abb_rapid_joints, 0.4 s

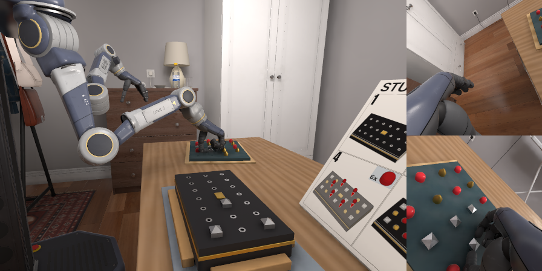R joints 45 28 -50 93 10 -74 18, 557 -275 11, 1 0 -100, 99 -16 1, 13, tips 17 27 106, 18 67 107, 7 43 74, -10 40 66, -22 39 60. L joints -59 58 65 135 -45 -108 -47, 402 175 194, 0 -1 -100, -100 0 0, 96, tips 15 12 123, 21 -106 124, 4 -106 125, -13 -107 122, -28 -104 102. Torso joints 454. Base. Camera 108 -942 248, 51 83 -21, 85 -52 0
T_ROB_R: MoveAbsJ [45.4,27.9,-50.0,93.0,10.4,-74.1,17.9], vmax, fine, tool0;
T_ROB_R: g_MoveTo 13.0;
T_ROB_R: Set_thumb [17.2,26.9,105.9];
T_ROB_R: Set_index [17.6,66.6,107.0];
T_ROB_R: Set_middle [6.7,43.2,74.3];
T_ROB_R: Set_ring [-9.8,40.3,65.8];
T_ROB_R: Set_little [-21.6,39.4,59.5];
T_ROB_L: MoveAbsJ [-58.7,58.5,64.8,134.5,-44.5,-108.0,-47.1], vmax, fine, tool0;
T_ROB_L: g_MoveTo 96.0;
T_ROB_L: Set_thumb [15.1,12.0,123.1];
T_ROB_L: Set_index [21.1,-105.7,124.2];
T_ROB_L: Set_middle [4.0,-106.2,125.3];
T_ROB_L: Set_ring [-12.5,-106.9,121.5];
T_ROB_L: Set_little [-28.1,-104.4,102.2];
Set_torso [454.0];
Set_base [0.0,0.0,0.0];

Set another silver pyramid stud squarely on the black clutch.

T_ROB_R: MoveAbsJ [45.3,27.9,-50.0,92.8,10.4,-74.0,17.9], vmax, fine, tool0;
T_ROB_R: g_MoveTo 5.3;
T_ROB_R: Set_thumb [17.1,32.2,106.7];
T_ROB_R: Set_index [17.6,59.6,107.6];
T_ROB_R: Set_middle [6.7,43.2,73.8];
T_ROB_R: Set_ring [-9.8,40.3,65.4];
T_ROB_R: Set_little [-21.4,39.4,59.6];
T_ROB_L: MoveAbsJ [-58.7,58.5,64.8,134.4,-44.6,-108.0,-47.0], vmax, fine, tool0;
Set_base [0.1,-0.2,0.0];
